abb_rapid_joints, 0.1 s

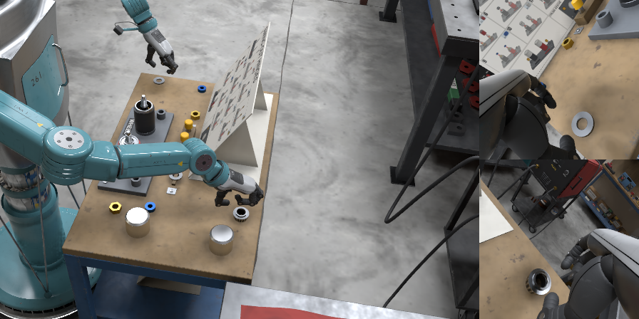R joints 87 27 -97 59 71 -41 29, 680 -187 54, 1 1 -100, 97 24 1, 25, tips 17 19 106, 17 74 107, 6 44 74. L joints 45 94 -74 131 43 -28 38, 356 341 33, 1 0 -100, -91 41 -1, 29, tips 16 -17 107, 16 -77 107, 6 -44 74. Torso joints 328. Base. Camera 729 -1095 1123, -4 71 -71, 99 14 8
T_ROB_R: MoveAbsJ [86.6,26.6,-96.8,58.6,71.2,-41.1,28.7], vmax, fine, tool0;
T_ROB_R: g_MoveTo 25.1;
T_ROB_R: Set_thumb [16.6,18.8,106.5];
T_ROB_R: Set_index [16.7,74.1,107.4];
T_ROB_R: Set_middle [6.0,43.7,73.9];
T_ROB_L: MoveAbsJ [45.1,93.9,-73.7,131.0,42.6,-28.4,37.7], vmax, fine, tool0;
T_ROB_L: g_MoveTo 28.8;
T_ROB_L: Set_thumb [16.0,-16.6,106.7];
T_ROB_L: Set_index [16.2,-77.1,107.3];
T_ROB_L: Set_middle [6.3,-43.6,73.9];
Set_torso [327.5];
Set_base [0.0,0.0,0.0];

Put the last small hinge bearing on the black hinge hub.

T_ROB_R: MoveAbsJ [85.9,24.1,-96.2,53.1,71.8,-40.5,26.9], vmax, fine, tool0;
T_ROB_R: Set_thumb [16.6,18.9,106.4];
T_ROB_R: Set_index [16.6,74.0,107.4];
T_ROB_R: Set_middle [6.1,43.2,73.6];
T_ROB_L: MoveAbsJ [45.0,94.0,-73.7,131.0,42.6,-28.3,37.8], vmax, fine, tool0;
T_ROB_L: g_MoveTo 28.4;
T_ROB_L: Set_thumb [15.9,-16.3,106.4];
T_ROB_L: Set_index [16.2,-77.2,107.3];
T_ROB_L: Set_middle [6.3,-43.6,73.2];
Set_base [-0.1,0.1,0.0];
